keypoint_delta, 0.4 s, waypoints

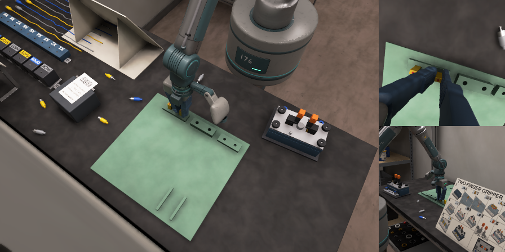R -29 773 488, -1 100 0, 84 0 -54, 13. Base. Camera 810, -1 87 49, 100 1 0

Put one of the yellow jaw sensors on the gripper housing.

R504474500504500497495500503
